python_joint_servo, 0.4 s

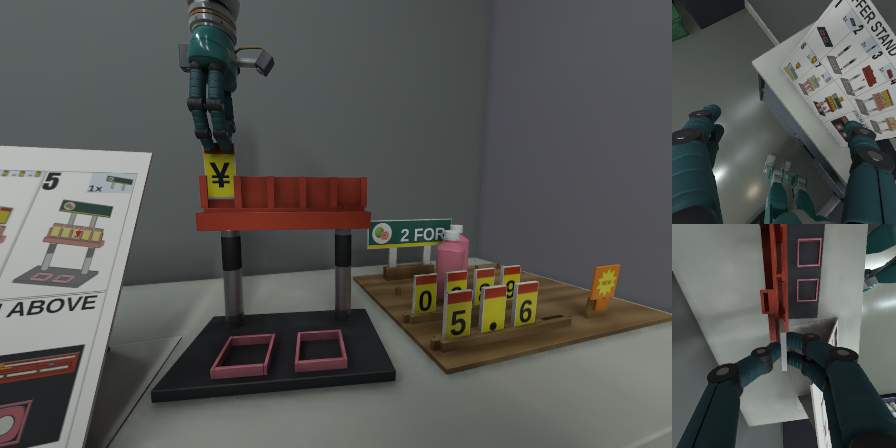R joints 139 -5 121 67 67 102 8, 540 -192 310, -1 1 -100, -79 62 2, 0, tips 0 -9 145, 12 8 146, -12 8 146. L joints 108 102 -51 122 -75 95 -19, 390 323 375, 50 1 -86, 30 -94 17, 126, tips 0 75 145, 12 -74 147, -12 -74 147. Torso joints 471. Base. Head -46 6. Camera 172 -66 225, 69 -71 -11, -72 -70 0
right.servo_j([2.429, -0.094, 2.109, 1.174, 1.176, 1.782, 0.131])
right.gripper.move(0.000)
right.move_thumb(0.000, -0.009, 0.145)
right.move_index(0.012, 0.008, 0.146)
right.move_middle(-0.012, 0.008, 0.146)
left.servo_j([1.883, 1.785, -0.896, 2.136, -1.302, 1.663, -0.338])
left.gripper.move(0.126)
left.move_thumb(0.000, 0.075, 0.145)
left.move_index(0.012, -0.074, 0.147)
left.move_middle(-0.012, -0.074, 0.147)
torso.move(0.471)
base.move(0.000, 0.000, 0.000)
head.move(-0.798, 0.106)

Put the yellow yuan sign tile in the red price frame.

right.servo_j([2.406, -0.126, 2.118, 1.227, 1.196, 1.742, 0.108])
right.move_thumb(0.000, 0.002, 0.139)
right.move_index(0.012, 0.000, 0.143)
right.move_middle(-0.012, -0.003, 0.141)
head.move(-0.796, 0.106)
